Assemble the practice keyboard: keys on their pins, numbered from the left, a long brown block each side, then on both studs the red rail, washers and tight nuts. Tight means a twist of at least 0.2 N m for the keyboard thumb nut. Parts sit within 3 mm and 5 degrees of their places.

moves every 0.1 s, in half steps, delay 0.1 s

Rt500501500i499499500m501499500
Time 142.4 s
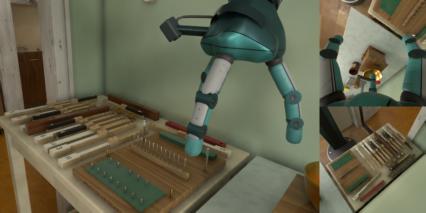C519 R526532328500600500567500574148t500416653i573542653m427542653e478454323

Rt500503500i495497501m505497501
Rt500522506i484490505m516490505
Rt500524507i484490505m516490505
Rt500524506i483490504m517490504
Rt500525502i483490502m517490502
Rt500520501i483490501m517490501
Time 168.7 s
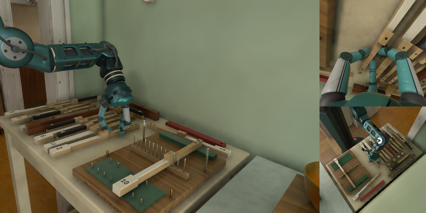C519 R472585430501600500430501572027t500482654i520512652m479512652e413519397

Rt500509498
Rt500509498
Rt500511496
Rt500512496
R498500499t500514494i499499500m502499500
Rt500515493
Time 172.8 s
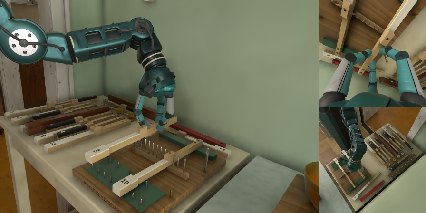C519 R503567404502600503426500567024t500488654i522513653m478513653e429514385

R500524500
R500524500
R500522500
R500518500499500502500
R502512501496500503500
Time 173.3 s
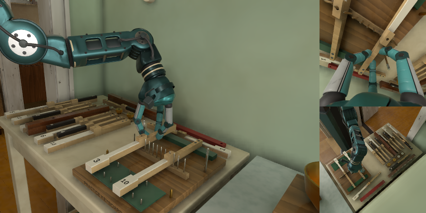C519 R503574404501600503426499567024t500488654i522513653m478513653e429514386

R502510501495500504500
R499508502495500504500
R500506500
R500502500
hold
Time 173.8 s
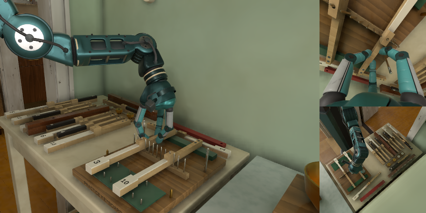C519 R503576404499600500426499567024t500488654i522513653m478513653e431511387

hold
Rt500495499i506503500m496502500
Ri505503500m495503500
Rt500495499i504502499
Rt500495499i504502500m495503500
Rt500497500m499501500
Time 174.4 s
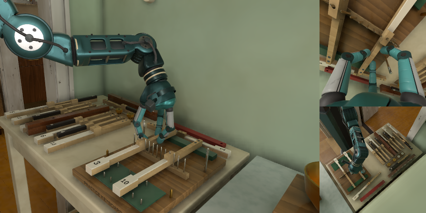C519 R503576404499600500426500567034t500483653i526515653m474515653e431511387

Rt500499500i502501500
Rt500502500m501500499
hold
Rt500502500
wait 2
R500494500
R500482500e498482499
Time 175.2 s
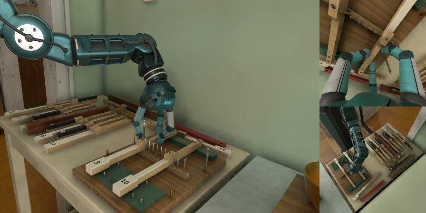C519 R503576404499600500426500567036t500484653i528516653m473515652e431511387

R500466500e500464500
R500458500e500458500
R498460499e498460499
R498472499e498468499
R500488500
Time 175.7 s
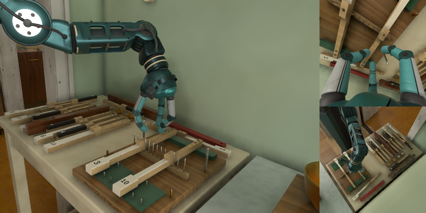C519 R503566404499600500426500567036t500484653i528516653m473515652e431502387

hold
hold
hold
hold
R475488509497504501500t500494500i497498500m503498500
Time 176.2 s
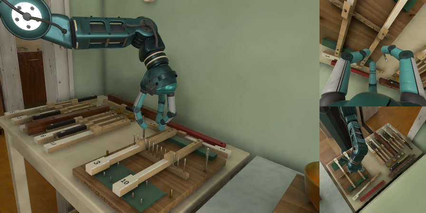C519 R503565404499600500426499567036t500484653i528516653m473515652e431501387

R448478519496510500500i492495500m504498500
R424478529496512500500i495497500m504498500
R411480533497512501500i495497500m504498500
R396488536499510502500i496498500m504498500
R387498536500508500500t500502499i497498499m502499499
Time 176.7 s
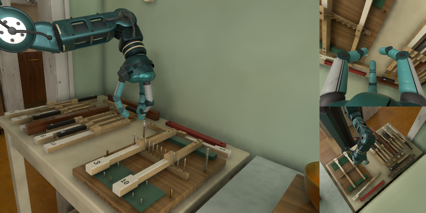C519 R482560411499600497433502574031t500478653i521512653m478513652e417511388

R384506536t500506498i493496497m506496498
R385512535501500503500t500499500i499499500m502499500
R387518536503494504500t500498501
R390522533503490504500
R402530528502488501500t500499500
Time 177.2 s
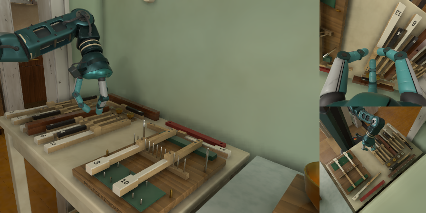C519 R451564421499600499431501572027t500478653i519511652m481511652e398520385

R420536524502488501500
R448544515502490501500
R473546508503494499500
R489530503
R497512501
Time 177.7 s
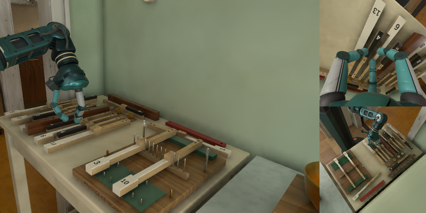C519 R438574425501600500426501567027t500478652i519511652m481511652e390522381

R500502500
hold
hold
R503518499500498500500
R505536498499498502500
R504538497
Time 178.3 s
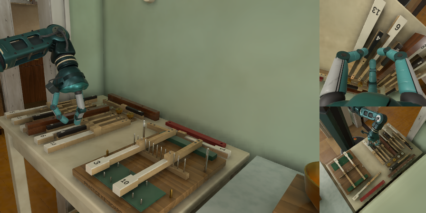C519 R439577424500600500426500567027t500478652i519511652m481511652e390522381

R504526497
R501514498
hold
hold
hold
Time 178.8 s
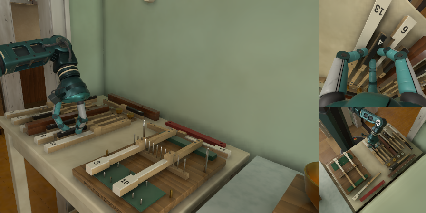C519 R439582424500600500426500567027t500478652i519511652m481511652e390522381

Rt500506501
hold
Rt500506501
Rt500508500
R500500500t500507500
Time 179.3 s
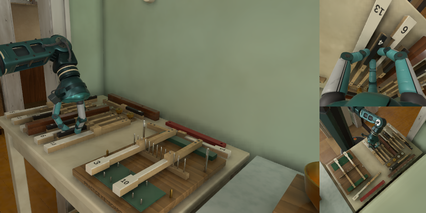C519 R439582424500600500426500567023t500484654i519511653m481511652e390522381

Rt500508500
Rt500510498
Rt500513496
Rt500518491
Rt500519490i498499499
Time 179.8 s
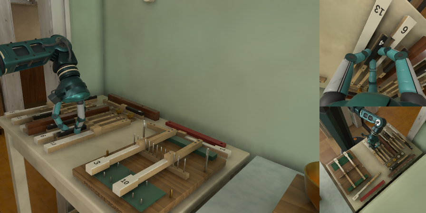C519 R439581424500600500426500567023t500487656i520512653m480511653e390522381

Ri498499499m502500500
hold
R500498500
R500490500
R500480500
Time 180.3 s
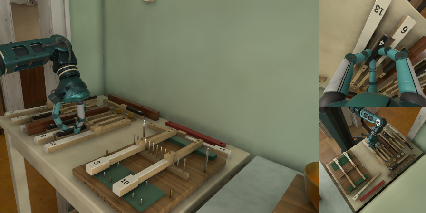C519 R439581424500600500426500567023t500488655i520512653m479512653e390522381

R500468500
R500460500
R500460500
R500466500
R500482500
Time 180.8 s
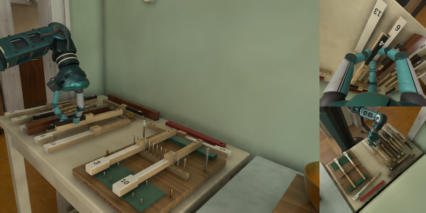C519 R439571424500600500426500567023t500488655i520512653m479512653e391522381

R500494500
hold
hold
hold
R511476492502500501500
R524452481
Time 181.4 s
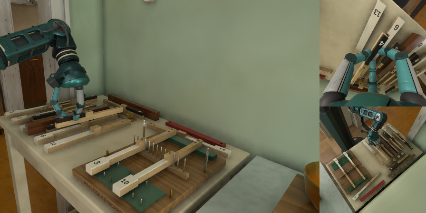C519 R439570424499600500425500567023t500488655i520512653m479512653e391522381

R544448462502504501500
R563456444500506500500
R580462430501506498500
R588468423500508496500
R590474420498506495500
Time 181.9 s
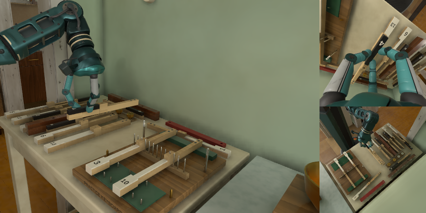C519 R458557408500600501429499571023t500488655i520512653m479512653e398521379

R590478420499504493500
R587482420499502493500
R587488422500498491500
R578502429499494493500
R565516440500492496500
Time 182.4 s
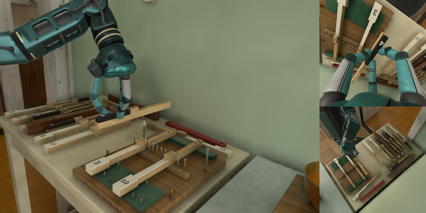C519 R482553387505600501429502570023t500488655i520512653m479512653e409519374

R540536465501492498500
R517548486
R503534499501498498500
hold
hold
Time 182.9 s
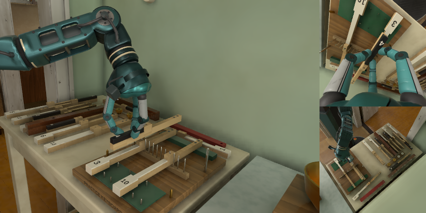C519 R487561382505600502426502568023t500488655i520512653m479512653e410518372

hold
hold
R500504500
R498510499
R498510499
